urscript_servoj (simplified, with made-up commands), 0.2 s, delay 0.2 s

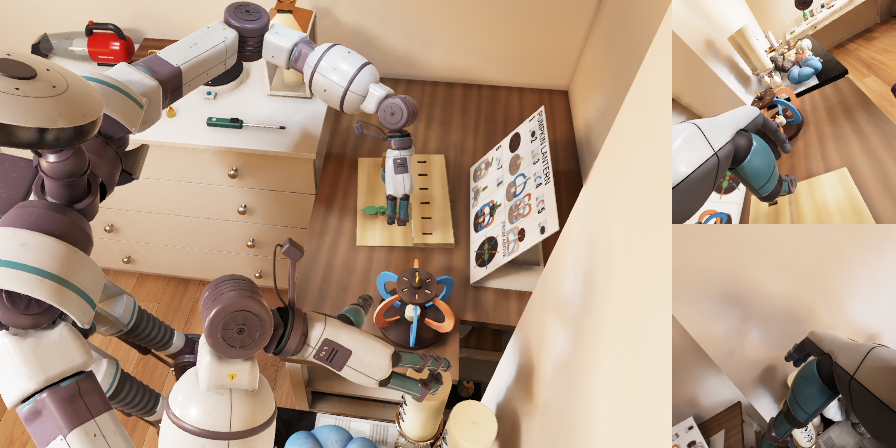R joints 68 48 -12 136 45 -106 104, 635 -257 526, 53 53 -66, 69 -72 -2, 119, tips 21 -14 152, 30 130 154, 6 130 155. L joints 95 63 -88 96 116 -57 -60, 666 291 144, -1 -2 -100, -16 99 -2, 36, tips 22 -30 153, 34 -86 154, 9 -86 154. Torso joints 503. Base. Camera 574 -627 1253, -4 62 -79, 100 3 -3
right: servoj([1.1826, 0.8319, -0.2010, 2.3697, 0.7774, -1.8445, 1.8092])
right: rq_move(0)
right: set_thumb([0.021, -0.014, 0.152])
right: set_index([0.030, 0.130, 0.154])
right: set_middle([0.006, 0.130, 0.155])
left: servoj([1.6585, 1.1044, -1.5393, 1.6775, 2.0192, -0.9874, -1.0537])
left: rq_move(178)
left: set_thumb([0.022, -0.030, 0.153])
left: set_index([0.034, -0.086, 0.154])
left: set_middle([0.009, -0.086, 0.154])
set_torso([0.503])
set_base([0.000, 0.000, 0.0000])

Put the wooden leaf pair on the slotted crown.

right: servoj([1.1844, 0.8319, -0.2014, 2.3692, 0.7775, -1.8455, 1.8091])
left: servoj([1.5827, 1.1425, -1.5364, 1.5560, 2.1009, -1.0778, -1.3608])
left: set_thumb([0.022, -0.029, 0.153])
set_base([0.000, 0.000, 0.0001])
